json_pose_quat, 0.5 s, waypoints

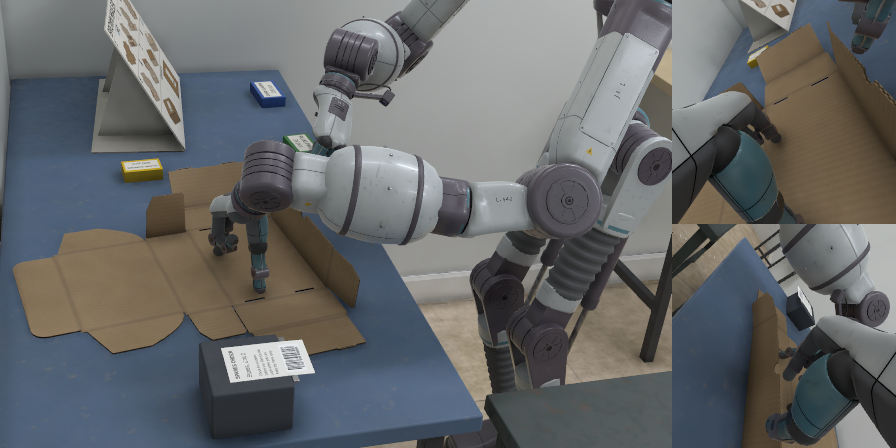R 574 76 104, 46 1 -89, 23 96 13, 30, tips 21 23 154, 21 94 155, 8 54 93. L 718 180 20, 1 -2 -100, -33 94 -2, 79, tips 21 12 151, 22 -120 155, 8 -54 93. Base. Camera 1015 1541 877, -28 -83 -49, -95 29 6
{"right": {"position": [0.574, 0.076, 0.104], "rotation": [0.233, 0.130, 0.963, 0.037], "gripper": 0.030, "thumb": [0.021, 0.023, 0.154], "index": [0.021, 0.094, 0.155], "middle": [0.008, 0.054, 0.093]}, "left": {"position": [0.718, 0.180, 0.020], "rotation": [0.004, -0.166, 0.986, -0.009], "gripper": 0.079, "thumb": [0.021, 0.012, 0.151], "index": [0.022, -0.120, 0.155], "middle": [0.008, -0.054, 0.093]}, "base": [0.000, 0.000, 0.000]}

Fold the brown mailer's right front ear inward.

{"right": {"position": [0.592, 0.017, 0.108], "rotation": [0.202, 0.274, 0.933, 0.113], "thumb": [0.021, 0.023, 0.153]}, "left": {"position": [0.716, 0.180, 0.004], "rotation": [0.002, -0.174, 0.984, -0.022], "gripper": 0.064, "thumb": [0.026, 0.009, 0.151], "index": [0.021, -0.115, 0.156], "middle": [0.009, -0.054, 0.094]}}
